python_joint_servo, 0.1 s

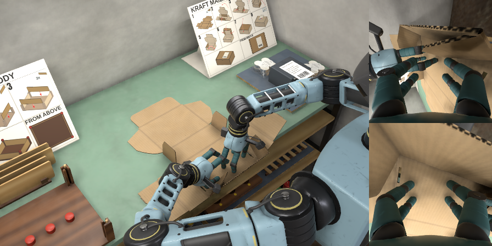R joints 69 19 -86 91 -110 87 141, 441 -15 817, 1 0 -100, -36 93 0, 60, tips 18 -38 131, 19 38 131, -19 38 131, -19 -38 131. L joints 69 61 -99 109 -44 28 97, 432 73 854, 12 -85 -51, -1 52 -86, 50, tips 18 33 131, 19 -33 131, -19 -33 131, -19 33 131. Torso joints 665. Base. Camera -136 660 1808, 57 -46 -69, -63 -78 0
right.servo_j([1.210, 0.326, -1.502, 1.592, -1.918, 1.525, 2.462])
right.gripper.move(0.060)
right.move_thumb(0.018, -0.038, 0.131)
right.move_index(0.019, 0.038, 0.131)
right.move_middle(-0.019, 0.038, 0.131)
right.move_ring(-0.019, -0.038, 0.131)
left.servo_j([1.204, 1.069, -1.735, 1.899, -0.765, 0.482, 1.689])
left.gripper.move(0.050)
left.move_thumb(0.018, 0.033, 0.131)
left.move_index(0.019, -0.033, 0.131)
left.move_middle(-0.019, -0.033, 0.131)
left.move_ring(-0.019, 0.033, 0.131)
torso.move(0.665)
base.move(0.000, 0.000, 0.000)

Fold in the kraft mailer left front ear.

right.servo_j([1.198, 0.324, -1.510, 1.580, -1.925, 1.511, 2.457])
right.gripper.move(0.063)
right.move_index(0.019, 0.040, 0.132)
right.move_middle(-0.019, 0.039, 0.132)
right.move_ring(-0.019, -0.038, 0.132)
left.servo_j([1.175, 1.075, -1.682, 1.811, -0.702, 0.571, 1.610])
left.move_thumb(0.019, 0.033, 0.131)
